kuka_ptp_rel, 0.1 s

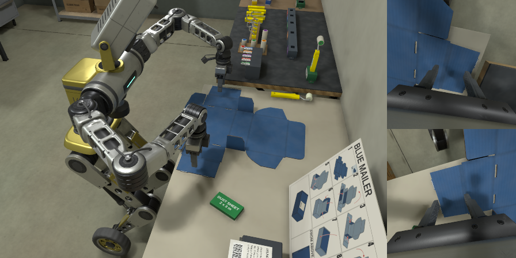R joints 91 42 -90 114 -88 87 -107, 395 -129 832, 0 5 -100, 1 100 5, 60. L joints 118 73 -122 108 -81 81 -148, 399 351 831, 0 -5 -100, 2 100 -5, 60. Torso joints 281. Base. Camera 579 -882 1658, -19 72 -66, 97 24 -1

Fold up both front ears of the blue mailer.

R: PTP_REL {A1 0.26, A2 -0.09, A3 0.26, A4 3.86, A5 0.40, A6 -0.97, A7 4.26}
L: PTP_REL {A1 1.07, A2 2.90, A3 0.19, A4 4.60, A5 0.02, A6 1.03, A7 1.73}
SET_torso({t1 -2.5})
